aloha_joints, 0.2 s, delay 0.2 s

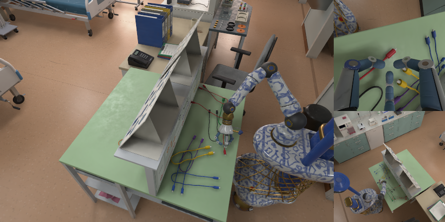R joints 47 55 69 121 -27 37 -10, 413 175 36, -12 54 -83, 75 59 28, 22, tips 0 -19 132, 16 9 133, -16 10 132. Torso joints 467. Base. Camera 532 962 1185, 21 -62 -75, -95 -32 0
[0.829, 0.958, 1.203, 2.120, -0.474, 0.646, -0.180, 0.15, 0.000, -0.019, 0.132, 0.016, 0.009, 0.133, -0.016, 0.010, 0.132, 0.467, 0.000, 0.000, 0.000]

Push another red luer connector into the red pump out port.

[0.807, 0.968, 1.180, 2.124, -0.489, 0.627, -0.184, 0.16, 0.000, -0.019, 0.132, 0.016, 0.009, 0.133, -0.016, 0.010, 0.132, 0.467, 0.000, 0.000, 0.000]
